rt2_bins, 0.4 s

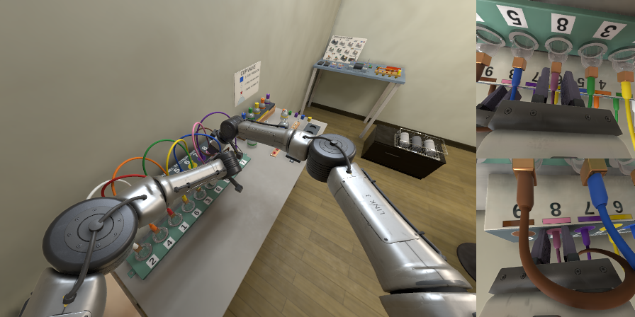R 752 -156 118, 42 41 -81, -70 72 0, 22. L 634 -103 89, 53 24 -81, -41 91 0, 23. Base. Camera 232 -34 604, 62 -30 -73, -43 -90 0

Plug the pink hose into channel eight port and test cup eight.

0 127 127 135 128 128 128 193 122 125 132 128 128 128 193 128 128 128
